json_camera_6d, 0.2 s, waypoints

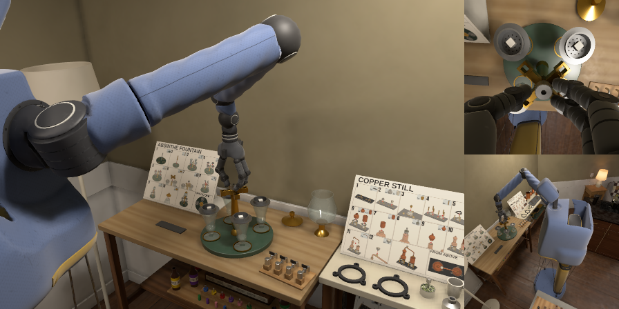R 2 112 1542, 6 94 34, 82 15 -55, 30, tips 0 -27 177, 15 26 178, -15 26 178. Base. Camera 891, -6 -93 -35
{"arm": {"position": [0.002, 0.112, 1.542], "rotation": [0.563, -0.314, 0.764, 0.825, 0.152, -0.545], "gripper": 0.030, "thumb": [0.000, -0.027, 0.177], "index": [0.015, 0.026, 0.178], "middle": [-0.015, 0.026, 0.178]}, "base": [0.000, 0.000, 0.000]}

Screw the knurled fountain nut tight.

{"arm": {"position": [0.002, 0.113, 1.541], "rotation": [0.185, -0.352, 0.917, 0.981, 0.011, -0.194], "gripper": 0.030, "thumb": [0.000, -0.027, 0.177], "index": [0.015, 0.026, 0.178], "middle": [-0.015, 0.026, 0.178]}, "base": [0.000, 0.000, 0.000]}
